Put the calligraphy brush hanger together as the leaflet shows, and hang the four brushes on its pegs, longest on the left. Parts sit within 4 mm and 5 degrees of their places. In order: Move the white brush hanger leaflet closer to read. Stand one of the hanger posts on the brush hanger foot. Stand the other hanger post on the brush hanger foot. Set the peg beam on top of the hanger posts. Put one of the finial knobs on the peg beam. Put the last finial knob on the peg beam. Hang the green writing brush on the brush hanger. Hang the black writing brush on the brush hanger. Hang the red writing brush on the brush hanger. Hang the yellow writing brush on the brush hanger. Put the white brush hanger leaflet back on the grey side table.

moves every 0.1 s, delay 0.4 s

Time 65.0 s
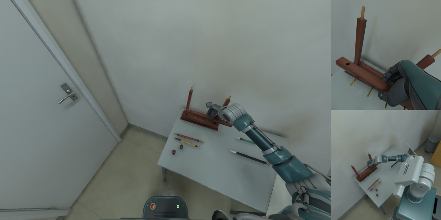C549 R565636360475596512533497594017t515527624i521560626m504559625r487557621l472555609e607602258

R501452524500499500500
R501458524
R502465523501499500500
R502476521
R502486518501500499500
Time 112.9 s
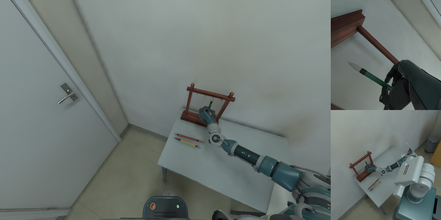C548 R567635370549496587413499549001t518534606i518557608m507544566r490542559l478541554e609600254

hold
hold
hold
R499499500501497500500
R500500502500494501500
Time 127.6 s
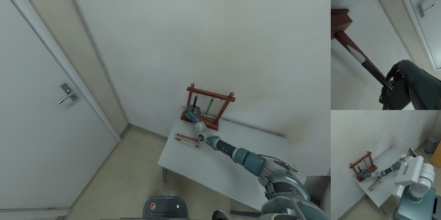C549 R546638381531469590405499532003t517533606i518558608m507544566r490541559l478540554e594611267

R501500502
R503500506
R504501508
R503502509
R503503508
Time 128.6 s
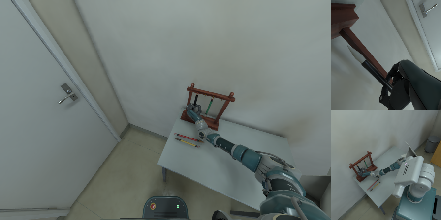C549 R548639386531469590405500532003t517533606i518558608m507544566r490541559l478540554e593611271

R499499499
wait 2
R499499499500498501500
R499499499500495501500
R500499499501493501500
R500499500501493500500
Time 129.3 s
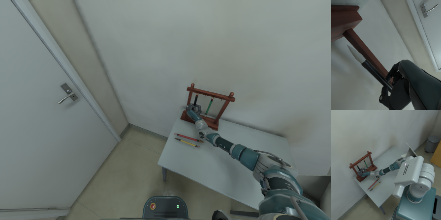C549 R549641387531469590405500532003t517533606i518558608m507544566r490541559l478540554e592611271

R499500500500495500500
hold
hold
R499499498
Ri501497498
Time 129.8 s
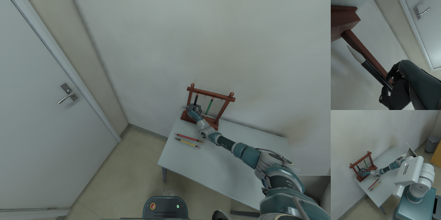C549 R548641387523469592403499523003t517533606i518558608m507544566r490541559l478540554e593609274

Ri500499500
Rt500499500i500501500
R499500499
Rt500497500i500501499
Rt500497500i500502500
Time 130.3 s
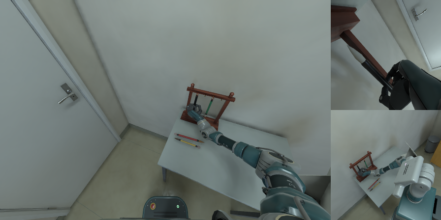C549 R548641387522469593403498522003t517533606i518558608m507544566r490541559l478540554e593608273

Rt500495501i499505500
Rt500497500i499505500m500499504r500500502l500499502
Rt500499500m500499505r500500503l501498503
Rm499500506r500500504
Rt500501500m499500504l501499502
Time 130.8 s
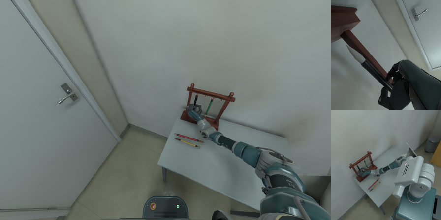C549 R548641387522469593403499523009t517529607i518562608m507544566r490541559l478540554e593609273

R498499494r500500502l500500502
R496499489m500500502r500500502
R495499484
R495498482l500501501
R494499479r500499501
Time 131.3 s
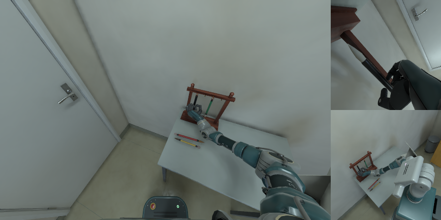C549 R548641386522469593403498522011t517528607i517565608m506543573r490541563l479538558e593609273

R493499476
R495499482r500499501
R498499492
hold
hold
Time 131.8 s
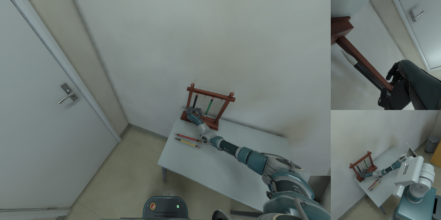C549 R546641377522469593403499523011t517528607i517565608m506544574r490540566l478539559e597609267

R498499499
hold
Ri500501501
Rt501496507i499507509
Rt500483516i497521517
Rt500470517i498533514
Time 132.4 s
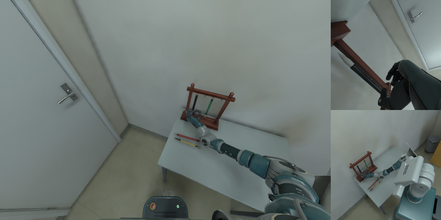C549 R545641375522469593403499523011t517528607i517565608m506544574r490540566l478539559e598609266

Rt499466510i499528507
hold
Rt498488499i501508499
Rt498495499
hold
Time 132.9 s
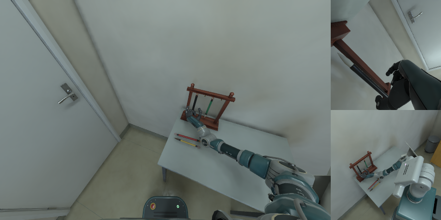C549 R545641375522469593403499523055t517501625i515598625m506544574r490540566l478539559e598609266

hold
R499501496498500499500t499506501i499496501
R498504491495499497500t499512501i499490501
R496510482492501495500t500514501i500488501
R494517474489504492500t500511501i500491500
R490521469488507490500i500491499e506504480
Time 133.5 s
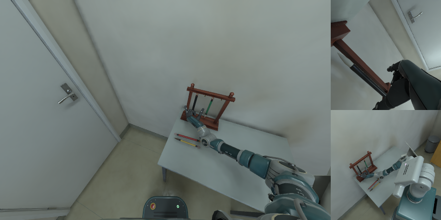C549 R545641375522469593403499523071t515488623i516604624m506544574r490540566l478539559e598609265

R487520469488509488500t500503498i500490499e502507481
R485518471488509487500t500507499i500490500e499509484
R485517473487508487500t500510499i500488500e498508489
R486515475487507487500t500511500i500488500e498504496
R487514477486506486500t500511500i500488500
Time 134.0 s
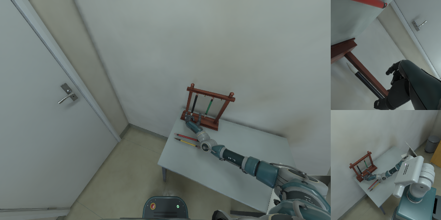C548 R543649364525483595405515528047t515504625i515587626m506544574r490540566l478539559e601610257

R488513480486505486500t500510500i500495500
R488512481485504487500t500509500i500496500
R488511483484503487500t500499500i500497500
R489509484484502487500t501503499i501491498m500500498r500500499l501500499
R490508486484501488500t500503500i500499500m500499500r499500500l501500500
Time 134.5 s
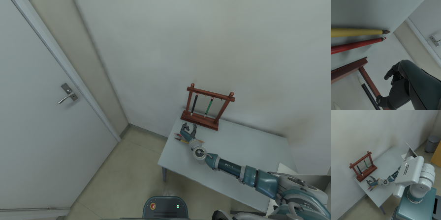C548 R536658351535498594416544532024t515518624i515570625m506544574r490540566l478539559e600612255

R491507487483500490500m500500501
R492506489482500491500t500503501m500500501r500500501l500500501
R493505491482499491500t500502500i500498500
R494505492482498492500i499500500
R495504493482497493500
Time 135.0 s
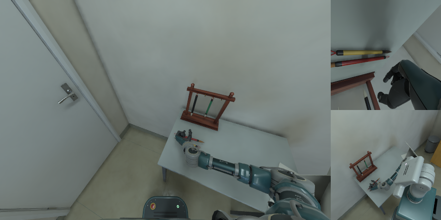C548 R531664343539516591430569518015t515524624i516564625m506543574r490540566l479539559e597612262

R496503495481497494500e495490521
R497503496481497494500i500501500e495489522
R498502498481496495500
R500502499481496496500
R501501500480495498500
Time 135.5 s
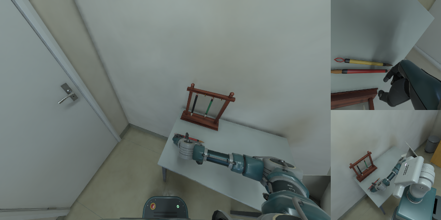C549 R528668338539539584441580490013t515527624i515566625m506543574r490540566l479539560e594609272

R502501501480495499500
R502500502481495499500
R503500503481495500500
R504500504481495501500
R505500505481495501500
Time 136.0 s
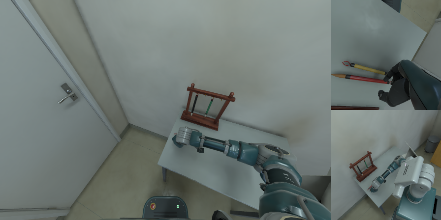C549 R528670337536563569449575458013t515527624i515567625m506543574r490540566l479539560e591604281

R506500505481494502500
R507500506481494503500
R508500507481495503500
R508501508481495503500
R508502508481495503500
